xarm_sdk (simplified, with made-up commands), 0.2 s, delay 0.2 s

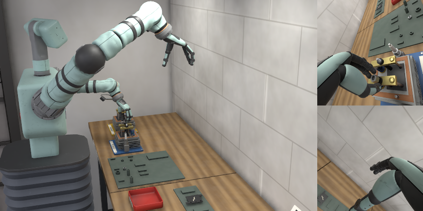R 485 -282 1464, 0 0 -100, 100 0 0, 81, tips 13 -10 103, 18 89 104, 3 90 105. L 378 392 1025, -1 1 -100, -66 75 1, 21, tips 13 -22 104, 20 -56 106, 5 -56 105. Base. Camera 86 -1639 1756, 22 93 -30, 97 -24 -3
right.set_servo_cartesian([484.6, -282.3, 1464.5, -180.0, -0.1, 90.0])
right.set_gripper_position(850)
right.move_thumb(12.6, -10.3, 103.3)
right.move_index(17.8, 89.0, 104.3)
right.move_middle(3.4, 89.6, 105.3)
left.set_servo_cartesian([377.9, 391.9, 1025.5, 179.4, -0.1, -139.0])
left.set_gripper_position(227)
left.move_thumb(12.9, -22.3, 103.9)
left.move_index(20.0, -56.5, 105.5)
left.move_middle(4.9, -56.2, 105.2)
base.move(0.0, 0.0, 0.0)

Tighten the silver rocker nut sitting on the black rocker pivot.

right.set_servo_cartesian([483.9, -282.4, 1464.7, -180.0, -0.1, 90.0])
left.set_servo_cartesian([377.4, 390.8, 1024.7, 179.7, -0.3, -87.6])
left.set_gripper_position(228)
left.move_thumb(12.6, -22.6, 104.0)
left.move_index(19.9, -56.4, 105.5)
left.move_middle(4.9, -56.4, 105.2)
base.move(0.0, 0.1, 0.0)
